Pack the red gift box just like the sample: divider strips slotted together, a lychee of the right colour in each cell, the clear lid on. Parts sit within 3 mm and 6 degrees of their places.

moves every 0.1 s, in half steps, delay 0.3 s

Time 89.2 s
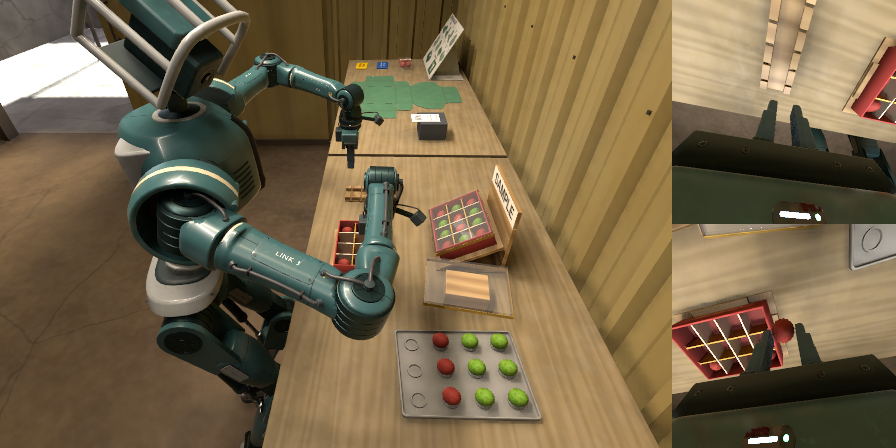C538 R514657426500600499493499400032e505610356 L501650522500600500493500400020e438588562

R479514599
R485534572
R492552540502498499500
R497554516e493520511
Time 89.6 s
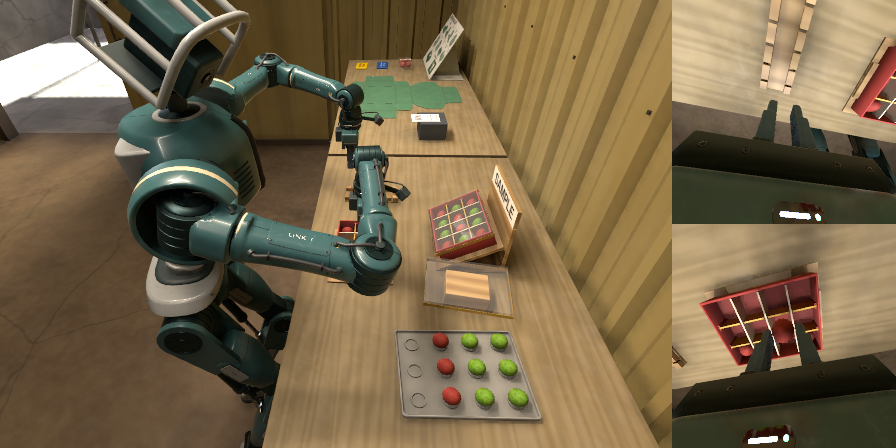C538 R509658449500600499493499400032e508612378 L501650522500600500493500400020e438588562

R499544503e496514499
R499524498
hold
hold
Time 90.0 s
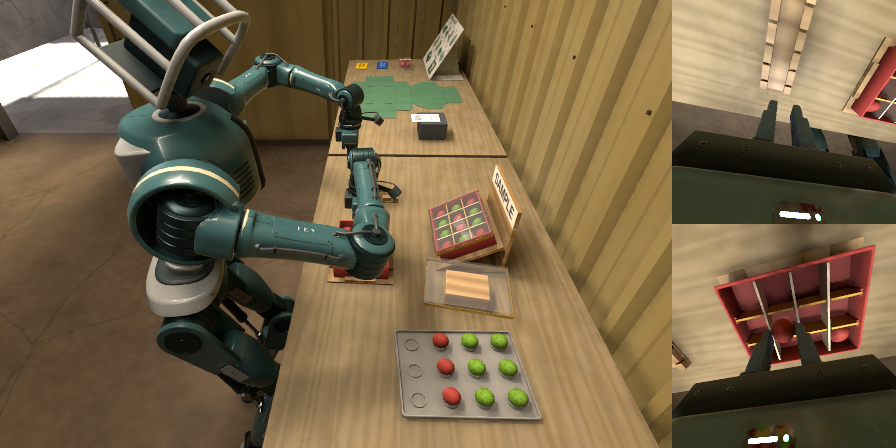C538 R507668457500600500493500400032e506616383 L501650522500600500493500400020e438588562

hold
R502500499
R502500499500500500510
hold
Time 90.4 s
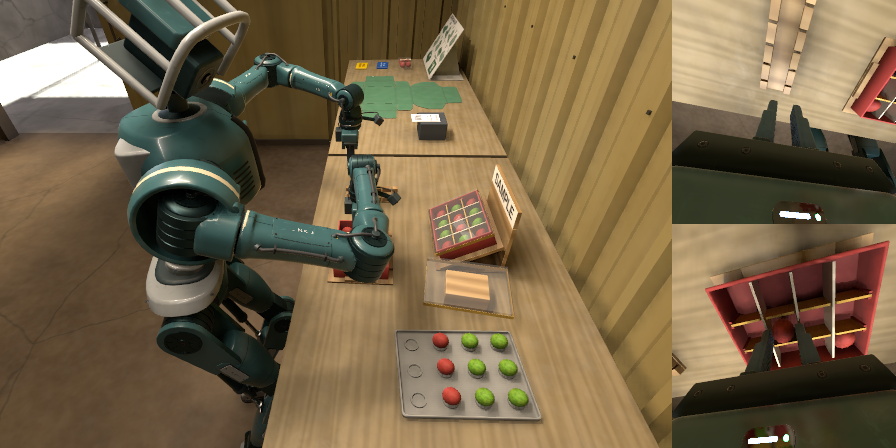C538 R507670457500600500493500400032e506617382 L501650522500600500493500400020e438588562

hold
hold
R500496500
R502478499
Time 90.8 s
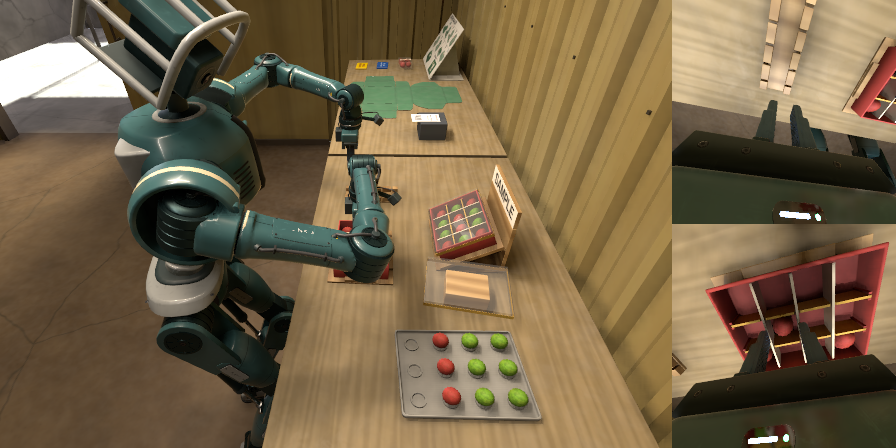C538 R508670457500600500493500400042e506617382 L501650522500600500493500400020e438588562

R504458494
R516446470
R528444445
R539464420
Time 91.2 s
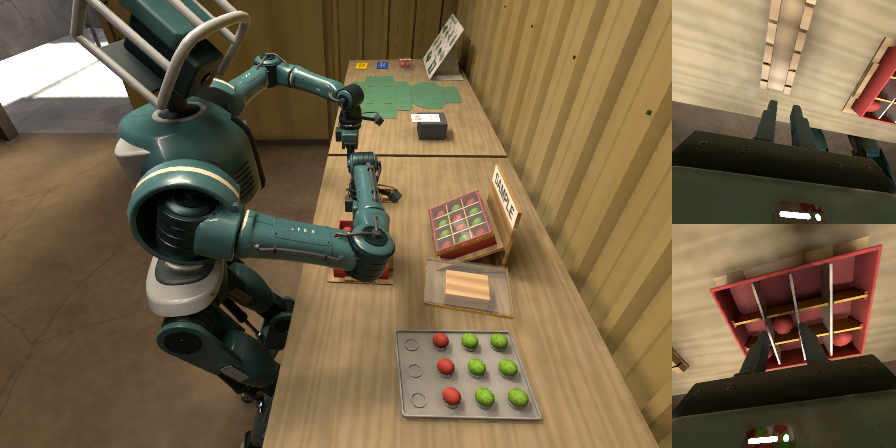C538 R508666456500600500493500400042e507615382 L501650522500600500493500400020e438588562

R544486408500500500503
R547498403
R547500405e487486414
R548500402499502503500
